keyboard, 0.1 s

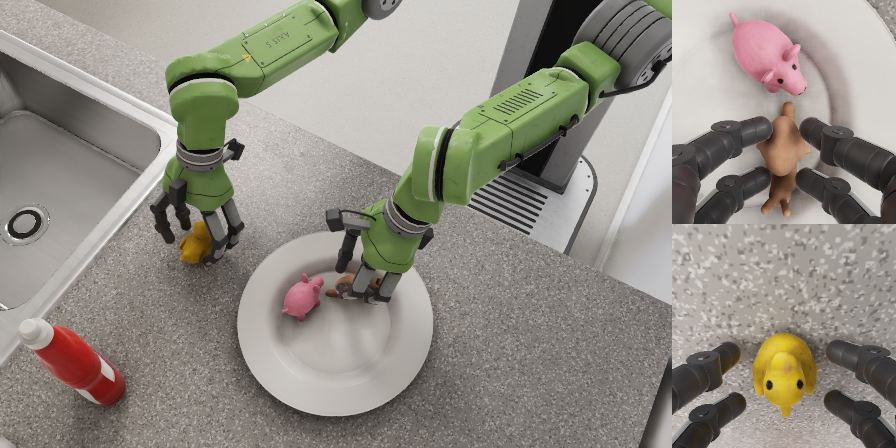R -212 798 411, -19 93 -32, 86 0 -51, 52, tips 19 -34 147, 18 34 146, -18 34 147, -18 -34 146. L 20 774 337, -37 92 -12, -4 12 99, 16, tips 19 17 146, 18 -15 146, -18 -16 147, -18 16 146. Camera 827, -1 88 48, 100 1 0

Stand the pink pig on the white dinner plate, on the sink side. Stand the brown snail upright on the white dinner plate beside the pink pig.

R> f2 s1 L> d12 r14 s1 i1 q2 z14
